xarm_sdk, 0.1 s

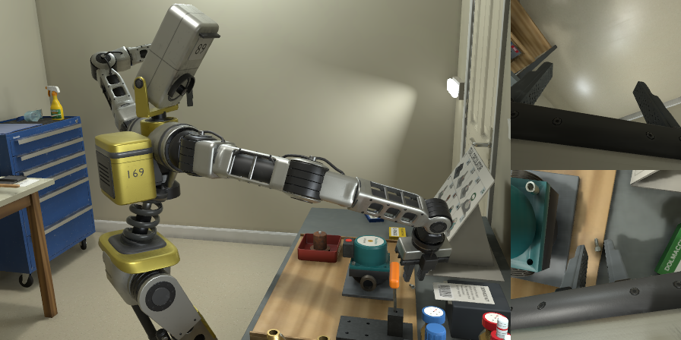R 439 -554 50, 20 40 -89, 89 -45 0, 24. L 311 448 404, 0 0 -100, 0 100 0, 110. Base. Camera -445 -1285 615, 51 82 -25, 85 -53 -4
right.set_servo_cartesian([439.1, -553.9, 49.8, -179.9, -26.8, 63.3])
right.set_gripper_position(187)
left.set_servo_cartesian([310.8, 448.2, 403.6, 180.0, 0.0, -179.8])
left.set_gripper_position(850)
base.move(0.0, 0.0, 0.0)

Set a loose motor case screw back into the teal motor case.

right.set_servo_cartesian([439.1, -554.5, 35.4, -180.0, -26.9, 62.1])
left.set_servo_cartesian([310.9, 448.1, 403.7, 180.0, 0.0, -179.8])
